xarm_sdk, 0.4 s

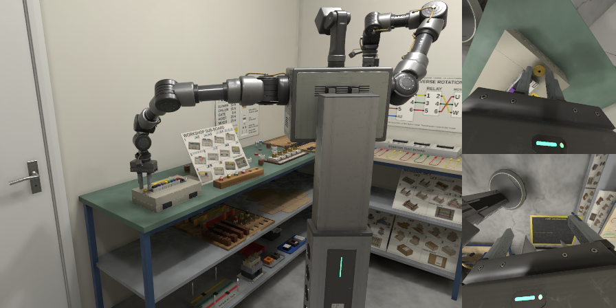R 417 -259 532, 0 0 -100, 90 -44 0, 110. L 172 786 98, 0 0 -100, 21 98 0, 28. Base. Camera -1313 387 635, 97 1 -25, 1 -100 -1
right.set_servo_cartesian([417.4, -259.2, 532.1, -179.8, 0.1, 64.1])
right.set_gripper_position(850)
left.set_servo_cartesian([172.0, 786.2, 97.9, -179.9, 0.1, 168.1])
left.set_gripper_position(218)
base.move(0.0, 0.0, 0.0)

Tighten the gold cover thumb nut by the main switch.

right.set_servo_cartesian([417.6, -259.3, 532.0, -179.8, 0.1, 64.1])
left.set_servo_cartesian([172.2, 786.0, 89.1, -179.9, 0.1, 175.1])
left.set_gripper_position(2)
